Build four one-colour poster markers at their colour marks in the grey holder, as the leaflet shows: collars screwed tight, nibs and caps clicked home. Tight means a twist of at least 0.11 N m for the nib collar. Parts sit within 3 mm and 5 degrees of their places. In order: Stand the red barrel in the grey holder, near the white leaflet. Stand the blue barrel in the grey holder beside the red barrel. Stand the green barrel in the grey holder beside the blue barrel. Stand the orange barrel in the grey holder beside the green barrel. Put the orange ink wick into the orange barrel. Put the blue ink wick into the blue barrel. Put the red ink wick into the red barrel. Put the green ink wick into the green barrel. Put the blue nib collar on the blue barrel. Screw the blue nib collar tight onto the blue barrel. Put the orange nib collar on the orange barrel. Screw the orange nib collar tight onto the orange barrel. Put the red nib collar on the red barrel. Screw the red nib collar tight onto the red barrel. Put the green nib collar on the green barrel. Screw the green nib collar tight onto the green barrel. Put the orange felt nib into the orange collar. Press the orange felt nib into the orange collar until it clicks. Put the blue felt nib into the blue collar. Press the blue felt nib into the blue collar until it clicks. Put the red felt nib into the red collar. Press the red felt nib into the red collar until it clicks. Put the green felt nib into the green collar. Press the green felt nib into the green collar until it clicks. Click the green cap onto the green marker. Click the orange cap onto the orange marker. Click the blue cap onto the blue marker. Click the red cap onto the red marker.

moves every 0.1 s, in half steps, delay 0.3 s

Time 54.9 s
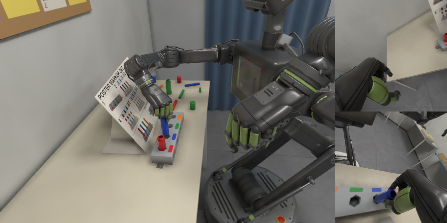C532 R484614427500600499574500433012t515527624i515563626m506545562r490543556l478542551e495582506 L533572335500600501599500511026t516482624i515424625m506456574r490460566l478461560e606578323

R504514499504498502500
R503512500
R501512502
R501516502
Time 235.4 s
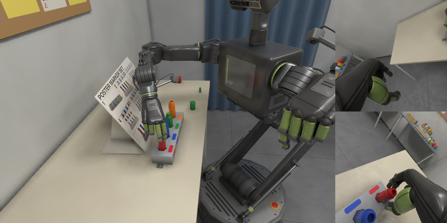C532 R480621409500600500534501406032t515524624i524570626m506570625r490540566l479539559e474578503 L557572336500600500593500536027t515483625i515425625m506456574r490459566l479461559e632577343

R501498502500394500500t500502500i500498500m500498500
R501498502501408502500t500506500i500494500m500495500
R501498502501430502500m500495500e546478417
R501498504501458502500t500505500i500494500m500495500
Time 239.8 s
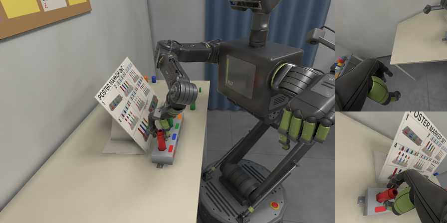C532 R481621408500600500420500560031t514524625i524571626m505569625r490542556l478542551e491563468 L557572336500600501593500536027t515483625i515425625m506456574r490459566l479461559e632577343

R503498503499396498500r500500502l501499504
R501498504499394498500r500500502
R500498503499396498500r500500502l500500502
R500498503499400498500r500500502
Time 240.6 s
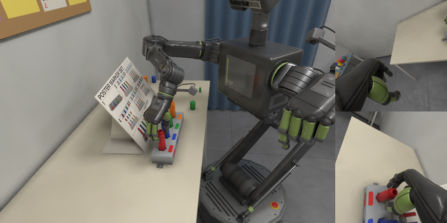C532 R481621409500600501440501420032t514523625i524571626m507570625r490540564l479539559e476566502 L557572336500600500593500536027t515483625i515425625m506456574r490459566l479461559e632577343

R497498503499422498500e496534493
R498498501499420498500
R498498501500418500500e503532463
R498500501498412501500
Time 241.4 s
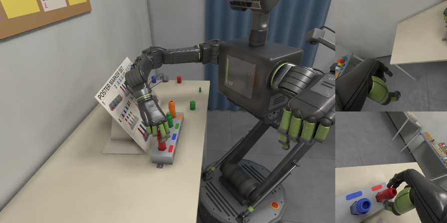C532 R480621409500600500557500418032t514523625i524571626m507570625r490540566l479539560e474580500 L557572336500600500593500536027t515483625i515425625m506456574r490459566l479461559e632577343

R501496502501430502500i500494500
R500498503501458502500t500505500i500496500m500495500e533480449
R498498504500482503500t500499500i500501500m500495500
Rt500499500m500498500
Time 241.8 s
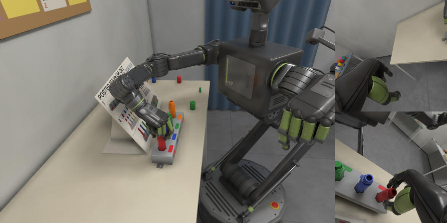C532 R480621409500600499598499479029t515525625i524568625m506569625r490541566l479539560e482581478 L557572336500600500593500536027t515483625i515425625m506456574r490459566l479461559e632577343

Rt500507498i499495499m500498499
Rt500511497i499493499m500497498r500500497l501500497
Rt500509498i499495499
R503498503500514500500t500509498i499494499m500496499
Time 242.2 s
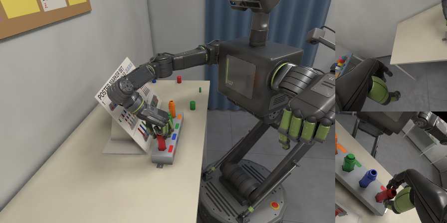C532 R480621409500600499600500498024t515526625i524567625m506564626r490541566l479539560e485578472 L557572336500600500593500536027t515483625i515425625m506456574r490459566l479461559e632577343

R503498503500536500500t501511497i499494498m500495498r500500497l501500497
R500498503500562500500i499493498
R498500504500588500500t501513497m499494498r500500497
R499498506500602500500t502514496i499492498r499500497l500500498e459496604
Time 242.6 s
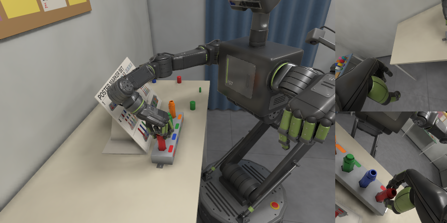C532 R480621408500600499599500490022t515528624i524565626m507564625r491540563l479539557e483579476 L557572336500600501593500536027t515483625i515425625m506456574r490459566l479461559e632577343

R501498504497606500500t502515496m499493498l500500498
R503500503497600500500r500501497e482468588
R503498503499590498500r500501498l500501498e493450563
R503500503499584498500
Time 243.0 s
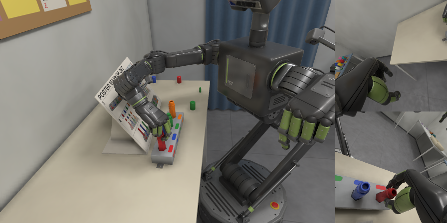C532 R480621409499600501579501438021t515529624i524565625m506564625r491540560l480539554e476580492 L557572336500600501593500536027t515483625i515425625m506456574r490459566l479461559e632577343

R503500503498580501500e508434525
R503500503500576500500r500501499l500501499
R503500503500574500500
R503502503500574500500e513464481
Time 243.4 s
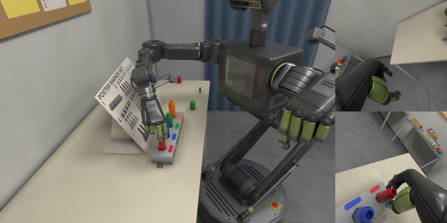C532 R480621409500600500521500402020t515529624i524565625m506564625r490541557l479540552e474571507 L557572336500600500593500536027t515483625i515425625m506456574r490459566l479461559e632577343

R503502503501576502500r499502499l500501500e504500471
R501500502501580502500e501520457
R501500502500592500500
R501500502500604500500
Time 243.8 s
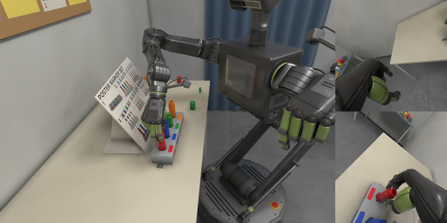C532 R480621409500600500465500406020t515529624i524565625m505564625r490542556l478541551e477559506 L557572336500600500593500536027t515483625i515425625m506456574r490459566l479461559e632577343

R503500500501606502500
R503500500501606502500e540490404
R500500500503608500500
R500498500503606500500
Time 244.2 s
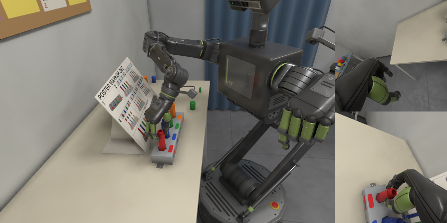C532 R481621409501600500414501450020t515529624i524565625m505564625r490543556l478542551e479560494 L557572336500600500593500536027t515483625i515425625m506456574r490459566l479461559e632577343

R501498502502606499500e537542420
R501498502502598499500t503515496i498491497
R501498502502578499500e536520446
R503496500501550502500t502509498i499495499m500496499
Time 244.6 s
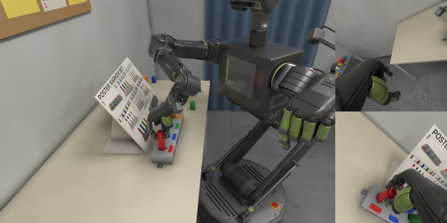C532 R481621409500600499404501527020t514529624i524564625m505564625r490543556l478542551e487560475 L557572336500600500593500536027t515483625i515425625m506456574r490459566l479461559e632577343

R503496503501520502500t500502500i500499500m500499500e517492483
Rt500498500i501502500m500502500
R501498502t500497500i500504500m500504500
R501500502500490500500t500496500i500505500m500505500
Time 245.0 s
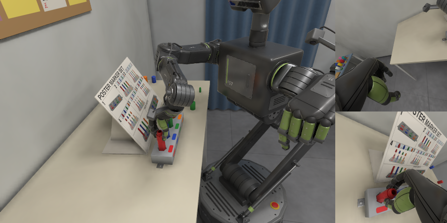C532 R481621408500600500436500577021t514529624i524565625m505564625r490543556l478542551e494565464 L557572336500600500593500536027t515483625i515425625m506456574r490459566l479461559e632577343

R500500503500470500500
R501498504500446500500r500499502l500500502
R501498504500420500500t501499500r500498506l500499504e463498549
R501498504500402500500m501501500r500498504l501497505e459488566
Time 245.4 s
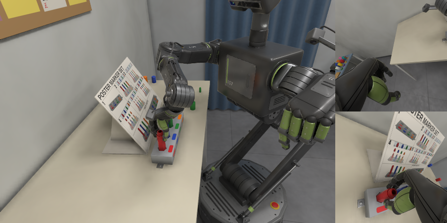C532 R481621408500600500434500575028t514526624i524568626m506568625r490543556l478542551e494565464 L557572336500600500593500536027t515483625i515425625m506456574r490459566l479461559e632577343

R501500504499396498500r500498507l501498505
R501498504500394500500l500500503
R501498504500396500500r500499505l500500503
R501498504500396500500r500500502
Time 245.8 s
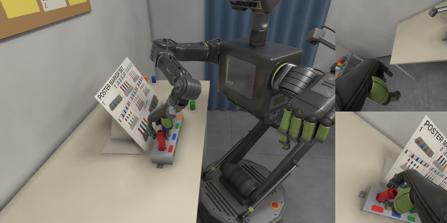C532 R481621408500600500404500528032t515524625i524570626m506570626r490541560l478540555e487562475 L557572336500600501593500536027t515483625i515425625m506456574r490459566l479461559e632577343

R500498503499396498500
R500498503499398498500l501500501e476524577
R500498503499408498500
R498498501499414498500
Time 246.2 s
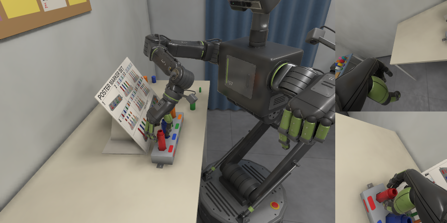C532 R481622409500600501413500451032t515524624i524570626m506571626r490540566l478539559e478563493 L557572336500600500593500536027t515483625i515425625m506456574r490459566l479461559e632577343

R497498500499418498500
R496498501499420498500
R497498503499426498500t500505500i500494500m500494500
R498498501499434498500
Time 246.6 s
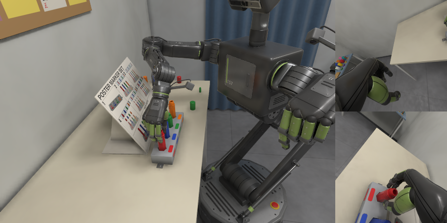C532 R481621409499600501468501405032t515524625i524570626m506571626r490540566l479539559e475569507 L557572336500600500593500536027t515483625i515425625m506456574r490459566l479461559e632577343

R501498502500446500500t500505500i500494500m500494500
R500498503498470501500t500502500i500494500m500494500
Rt500503499i499497499m500498499
R501498504t500510497i499495498m500496498r500500498l500500499
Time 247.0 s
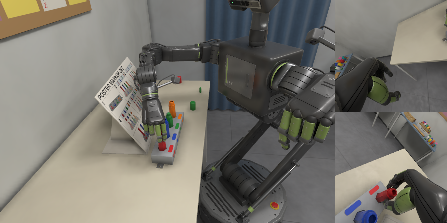C532 R480621409500600500527500404024t515527625i524566626m506566626r490540566l479539559e474578505 L557572336500600500593500536027t515483625i515425625m506456574r490459566l479461559e632577343

Rt501516495i498493497m499494496r500500497l500500497
Rt501517495m499493497l501500497
Ri499492498m500492497r500500497
R501498502500502500500t501517495i499490497m500492497r500500497l501501498
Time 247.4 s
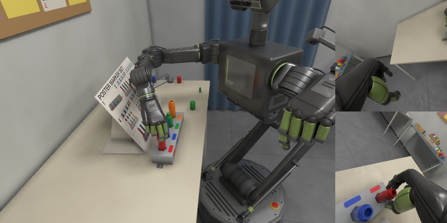C532 R480621409499600499535500406022t515527624i524564626m507564626r490540566l479539559e474579505 L557572336500600501593500536027t515483625i515425625m506456574r490459566l479461559e632577343

R501498502500516500500t501520494i499489497m500490497l500500498e501482507
R500498503500536500500m500490496r500500497l500500498
R501498504500558500500t502521493r500501497l500500498
R503498503500574500500l500501498
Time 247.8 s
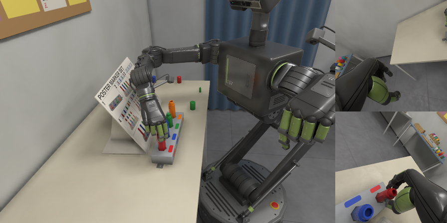C532 R480622409500600499534500406021t515529624i524564625m506564625r490540562l479540556e474579505 L557572336500600500593500536027t515483625i515425625m506456574r490459566l479461559e632577343

R503498503500580500500e503472497
R501498502500584500500r500501498l500501498
R501498502500586500500
R501498502500590500500t507520494m499488495
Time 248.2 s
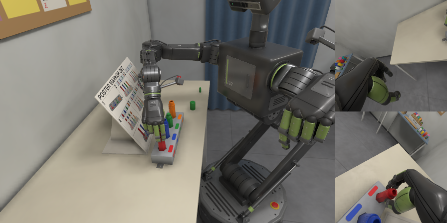C532 R480621409499600500495500400020t514529624i525564625m507564625r490541559l479540553e474571508 L557572336500600500593500536027t515483625i515425625m506456574r490459566l479461559e632577343

R500498503500584500500r500501499l500501499
R500498503500566500500t511520494
R498498504500544500500
Rt514520494i497492497m498487495r499501499
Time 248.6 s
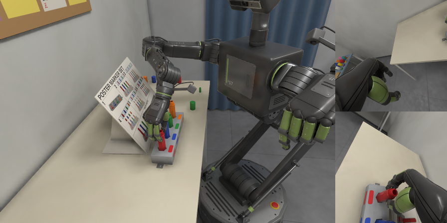C532 R481621409500600501430500428019t509530623i525562625m507566626r490541557l478541551e477566499 L557572336500600500593500536027t515483625i515425625m506456574r490459566l479461559e632577343

R499498506500506500500
Rt515521494
Rt516521494i497491497
Rt509512497i498494498m500492497
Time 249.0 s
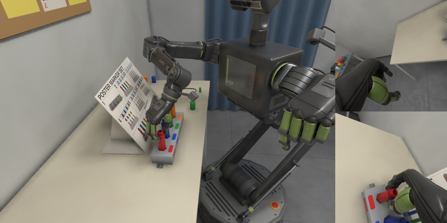C532 R481621409500600500414500448019t508530623i525562625m507566626r490542556l478542551e478565494 L557572336500600501593500536027t515483625i515425625m506456574r490459566l479461559e632577343

R501498502502504499500t499501499i500498499m501501500
Rt497498500i500500499m501504501
R503498500500500500500t498496500i500502500m500506501
R503484503t501495500i500505500m500507500r500499502l500499501
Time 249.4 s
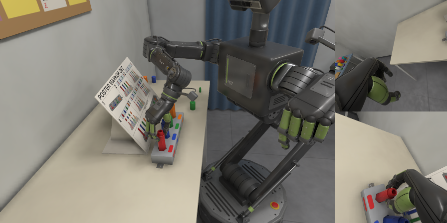C532 R481621409500600500414500449019t511530624i525564625m506564625r489543556l478542551e478565495 L557572337500600500593500536027t515483625i515425625m506456574r490459566l479461559e632577343

R503460503t504495500i499506500m500504499r500499504l500498504
R491440511500498500500t505492500i499509500m500507499r500499503l500499503
R468432524500494500500t504493501m500505500r500499506l501499505
R451430541500490500500
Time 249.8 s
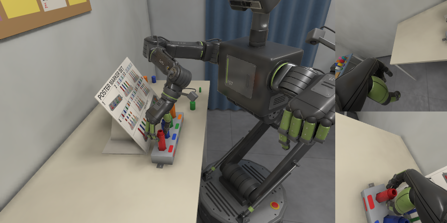C532 R481620409500600501414500450027t509526624i525567625m507570626r490542556l478542551e478564494 L557572336500600501593500536027t515483625i515425625m506456574r490459566l479461559e632577343

R445432556500488500500t502498500r500500504e495476572
R447430568500488500500t501500500r500500502l500500502
R452430574500486500500t501500500r500500502
R458434577500486500500
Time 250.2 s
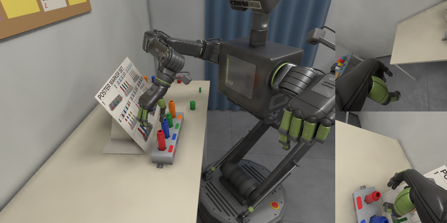C532 R475607414500600501416500446043t513518624i524575625m507576625r490541562l478540556e478560502 L557572336500600501593500536027t515483625i515425625m506456574r490459566l479461559e632577343

R459436579500488500500r500500502l501500501
R461440582500488500500
R464442585500488500500r500499501e516494572
R465442589502488499500l500499501
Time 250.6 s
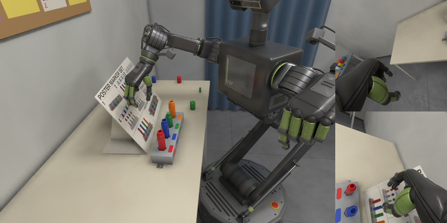C532 R464592429500600500422500438043t515518624i524575625m507576625r490541565l478540558e478557520 L557572336500600500593500536027t515483625i515425625m506456574r490459566l479461559e632577343

R466444591503486500500
R466448591501486502500
R465452592500488500500
R465458595502488499500
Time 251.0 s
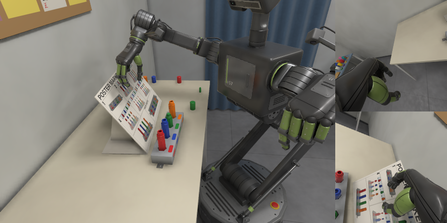C532 R456579448500600500428500431043t515518624i524575625m507576625r490540566l479540559e481556536 L557572336500600501593500536027t515483625i515425625m506456574r490459566l479461559e632577343

R466462596500486500500e520504546
R464466598500486500500e522506545
R463474599500488500500e518508537
R460482601500488500500
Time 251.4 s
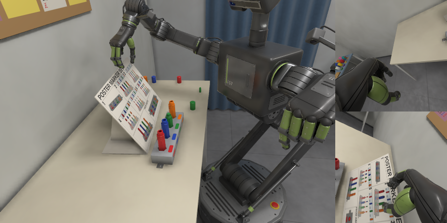C532 R449569468500600501435501424043t515518624i524575625m507576625r490540566l478539560e485558548 L557572336500600500593500536027t515483625i515425625m506456574r490459566l479461559e632577343

R457492601502488499500
R453508597503486500500
R452524589501486502500
R450540581500488500500
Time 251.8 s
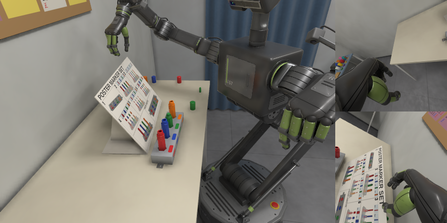C532 R441563490500600500443500418043t515518624i524575625m507576625r490540566l478539560e489560557 L557572337500600500593500536027t515483625i515425625m506456574r490459566l479461559e632577343

R447558570500488500500
R447572555500486500500e502522509
R450584539500486500500e498524504
R452590527501488502500e494528499
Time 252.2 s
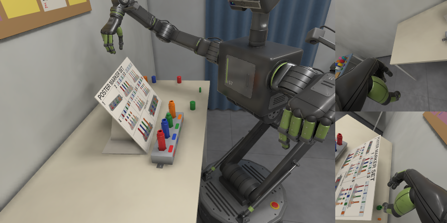C532 R431568510500600500451500413043t515518624i524575625m507576625r490540566l478539560e491565561 L557572337500600500593500536027t515483625i515425625m506456574r490459566l479461559e632577343

R455596514501488502500e489528493
R458598506500486500500e484530484
R462600498500486500500e479528478
R464598491500490500500
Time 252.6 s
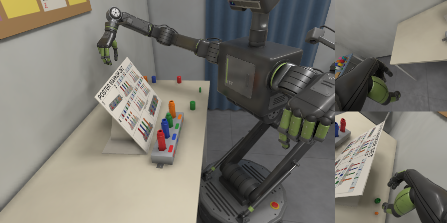C532 R420586520500600500460500408043t515518624i524575625m507576625r490540566l478539560e490571562 L557572337500600500593500536027t515483625i515425625m506456574r490459566l479461559e632577343

R464598485500494500500
R466598484
R469592482
R476572484498500501500
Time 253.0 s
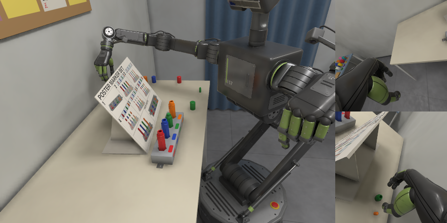C532 R411611520500600501470501405043t515518624i524575625m507576625r490540566l478539560e485579556 L557572337500600500593500536027t515483625i515425625m506456574r490459566l479461559e632577343

R488536492
hold
hold
hold
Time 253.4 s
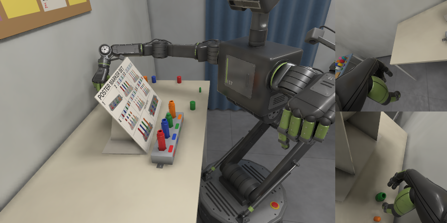C532 R405629517500600501470501404043t515518624i524575625m507576625r490540566l478539560e482584550 L557572337500600500593500536027t515483625i515425625m506456574r490459566l479461559e632577343

hold
R502496499
hold
hold
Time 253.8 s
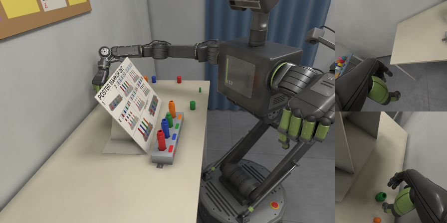C532 R404630517500600500470500404043t515518624i524575625m507576625r490540566l478539560e481585550 L557572337500600500593500536027t515483625i515425625m506456574r490459566l479461559e632577343

hold
R503516500t500505500i500496500m499495500
R503536500
R501544502t500505500i500496500m500495500
R501544502t500504500i500496500m500495500e500512500
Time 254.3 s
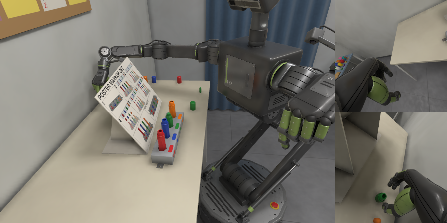C532 R404629517500600500470500405043t515518624i524575625m507576625r490540566l478539560e481585550 L557572337500600500593500536027t515483625i515425625m506456574r490459566l479461559e632577343

R502538499t500504500i500496500m500495500
R500528500t500504500i500496500m500495500
R501514502t500504500i500496500m500495500
R501502502t500504500i500496500m500495500
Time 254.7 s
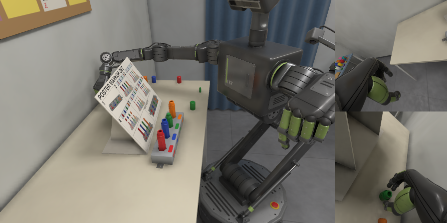C532 R405638517500600501470501404033t515523624i524571625m506570625r490540566l478539560e482588550 L557572337500600500593500536027t515483625i515425625m506456574r490459566l479461559e632577343

Rt500505500i500496500m500497500
Rt500499500i500495500m500500499
Rt500504499i499499500m500497499
R500496500t501510497i499497499m500494498r500501498l501500498
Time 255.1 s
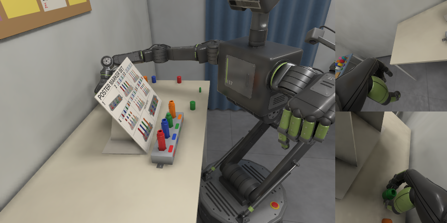C532 R405642517500600501470501404024t515527625i524566625m506564626r490540566l478539560e482590550 L557572337500600500593500536027t515483625i515425625m506456574r490459566l479461559e632577343

R500480500t501514496i499497498m500493498r500500497
R501458502t501513497i499496499m500494498l501501497
R506430510i499495499r500500497
R507408518m500493498r500500497l501500497
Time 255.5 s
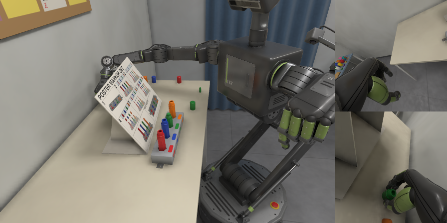C532 R405642517500600501470501405023t515527625i524565626m506564625r490540566l478539559e482590550 L557572337500600500593500536027t515483625i515425625m506456574r490459566l479461559e632577343

R509396521501500502500i499494498l500500498
R514392517r500500497l500500498
R517392512502500499500t500512497m499493497l500500498e505454503
R521394506t500513497r500501497l500501498e506450501
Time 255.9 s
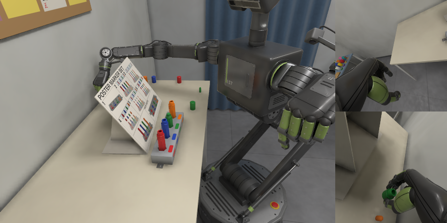C532 R405628519499600500470500405021t515528624i523565626m506564626r490540562l479540556e482584551 L557572337500600500593500536027t515483625i515425625m506456574r490459566l479461559e632577343

R526396499t500514497m499492497r500501497l500501498
R530396493500496500500t500514496m500493497l500501498
R537398485500484500500r500501498
R543404477502474499500t500515496i500494499l500501499
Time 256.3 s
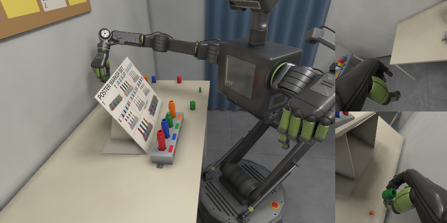C532 R409605521499600501470501405021t515528624i523564625m506563626r490540559l479540553e484574553 L557572337500600500593500536027t515483625i515425625m506456574r490459566l479461559e632577343

R549412465502468499500t500516495i499493498m500491496r500501499
R555420457500464500500r500502499
R563432447500464500500i499493498
R568444441500466500500e500476487
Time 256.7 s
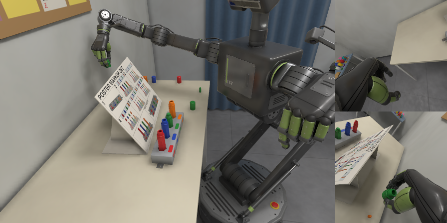C532 R416583518499600501481500402021t515528624i523565625m506563626r490541557l478541551e484565550 L557572337500600500593500536027t515483625i515425625m506456574r490459566l479461559e632577343

R570458434500466500500e499484490
R573472428502466499500e498492488
R573486426500464497500e498500488
R572498424499464498500
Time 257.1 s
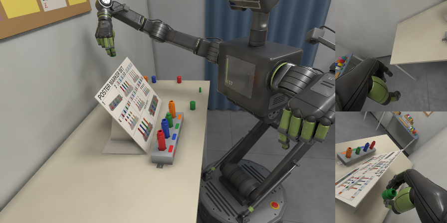C532 R429568506499600500507501400020t515528624i524564625m506563625r490543556l478542551e483559546 L557572337500600500593500536027t515483625i515425625m506456574r490459566l479461559e632577343

R572510424499466498500
R572520424499466498500
R571530425499466498500
R568538428499466498500
